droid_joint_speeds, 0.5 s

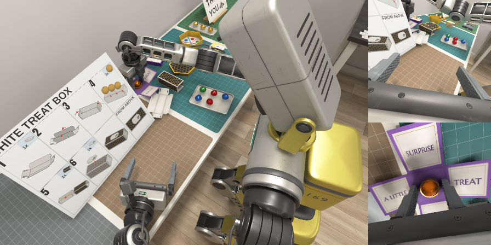R joints 74 18 -48 50 -129 104 33, 609 -222 19, 5 -1 -100, -23 -97 0, 47. L joints 3 65 -5 131 -59 47 -51, 351 130 114, 23 -94 -26, -97 -24 0, 110. Torso joints 332. Base. Camera 163 343 721, 21 -52 -83, -93 -36 -2

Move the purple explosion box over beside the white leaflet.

[0.01, -0.02, 0.00, -0.07, 0.01, 0.00, -0.03, 0.60, 0.00, 0.00, 0.00, 0.00, 0.00, 0.00, 0.00, 0.00, 0.000, 0.000, 0.000, 0.000]
